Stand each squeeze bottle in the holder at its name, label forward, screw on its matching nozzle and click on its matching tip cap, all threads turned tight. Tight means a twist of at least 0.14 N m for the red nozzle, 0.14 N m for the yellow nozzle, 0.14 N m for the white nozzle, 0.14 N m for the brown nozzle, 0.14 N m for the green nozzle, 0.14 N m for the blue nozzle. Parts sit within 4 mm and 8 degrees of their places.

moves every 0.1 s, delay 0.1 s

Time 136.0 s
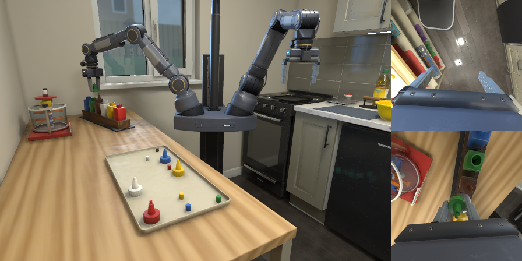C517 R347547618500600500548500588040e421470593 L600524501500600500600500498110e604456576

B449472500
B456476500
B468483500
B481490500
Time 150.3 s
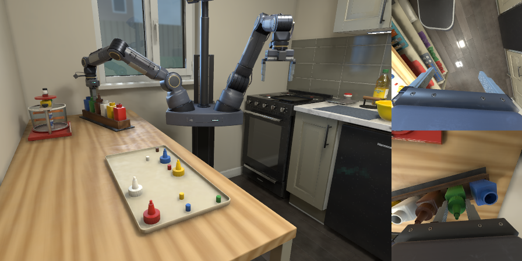C517 R334565640500600500447500585040e395489595 L588524524500600500600500498110e591456601

R501499501500528500500
R501499502500520500500
R501499501500518500500
R501499501500518500500
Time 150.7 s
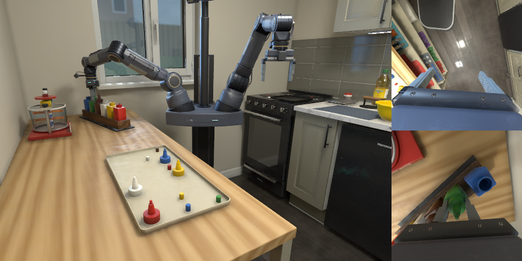C517 R334565641500600499484501599040e394491593 L588524524500600500600500498110e591456601

R501499501501518500500
R501499501501518500500
R501499501500519500500
R501499502500519500500
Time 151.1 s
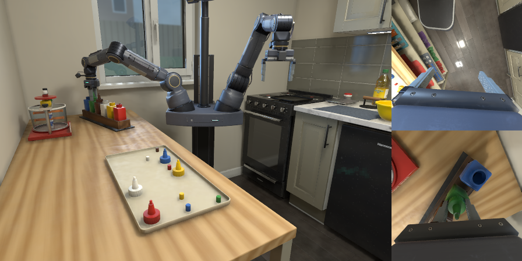C517 R334565640500600500510500599040e393492592 L588524524500600500600500498110e591456601

R501499502500518500500e498506496
R501499502500514500500
R501499501500497500500
hold
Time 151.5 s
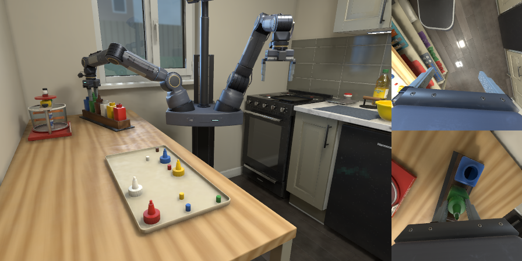C517 R334565640500600500530500595040e393494591 L588524524500600500600500498110e591456601

hold
hold
hold
R501499501500499500514
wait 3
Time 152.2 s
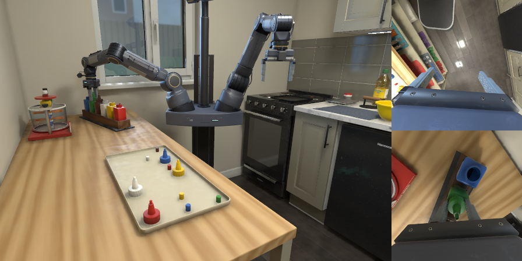C517 R334565640500600500523500597040e393494591 L588524524500600500600500498110e591456601

hold
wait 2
R501492501
R501484501
R501469500
